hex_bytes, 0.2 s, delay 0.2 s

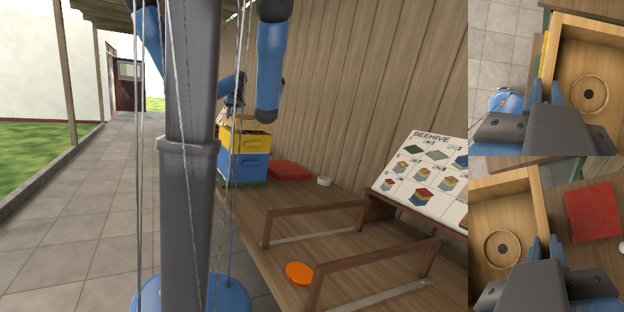R 192 141 1296, -14 89 44, 95 0 31, 18. L -10 140 1233, -15 89 44, 95 0 31, 18. Base. Camera 1227, 3 29 96, 100 -9 0

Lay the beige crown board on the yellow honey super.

7E37EE861800800800FFF7E47FA85A800800800FFF800800800
